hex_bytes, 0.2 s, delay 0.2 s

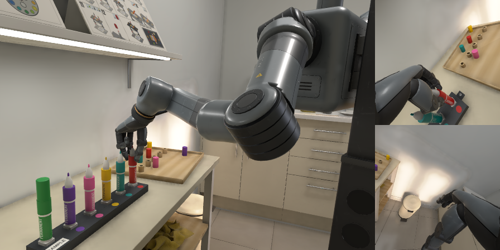R 446 76 1306, 0 100 0, -70 0 71, 96, tips 17 -13 122, 29 106 123, 6 107 125, -18 107 121. L -152 243 766, 0 100 -1, 77 -1 -64, 15, tips 16 -31 123, 25 -63 124, 6 -63 124, -13 -41 61. Base. Camera 358, 1 18 98, 100 -4 0

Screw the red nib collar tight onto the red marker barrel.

8008008008008008000008008008008008008008008008008008008007FF8068038117EBB2AFE780080080080080080080080E7FA8007F37EC800800800
